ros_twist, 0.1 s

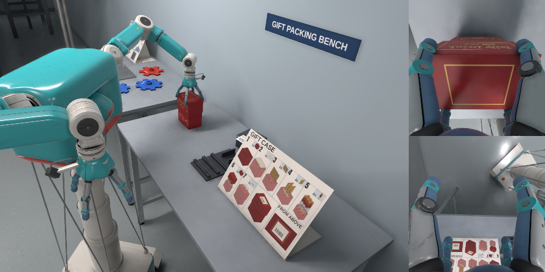R 338 -397 387, -1 1 -100, 0 100 1, 126, tips 0 -73 123, 72 0 123, 0 72 123, -72 0 123. L 319 605 167, 1 -1 -100, 100 -3 1, 126, tips 0 75 121, 76 0 121, 0 -76 121, -78 0 120. Base. Camera 672 -862 916, -14 82 -56, 98 20 4

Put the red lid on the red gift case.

right_twist: {linear: {x: 0.000, y: 0.000, z: 0.000}, angular: {x: 0.00, y: 0.00, z: 0.00}}
right_gripper: {position: 0.126}
right_thumb: {thumb_x: 0.000, thumb_y: 0.000, thumb_z: 0.000}
right_index: {index_x: 0.000, index_y: 0.000, index_z: 0.000}
right_middle: {middle_x: 0.000, middle_y: 0.000, middle_z: 0.000}
right_ring: {ring_x: 0.000, ring_y: 0.000, ring_z: 0.000}
left_twist: {linear: {x: 0.000, y: 0.000, z: 0.000}, angular: {x: 0.00, y: 0.00, z: 0.00}}
left_gripper: {position: 0.123}
left_thumb: {thumb_x: 0.000, thumb_y: 0.000, thumb_z: 0.000}
left_index: {index_x: 0.000, index_y: 0.000, index_z: 0.000}
left_middle: {middle_x: 0.000, middle_y: 0.000, middle_z: 0.000}
left_ring: {ring_x: 0.000, ring_y: 0.000, ring_z: 0.000}
cmd_vel: {linear: {x: 0.000, y: 0.000}, angular: {z: 0.00}}
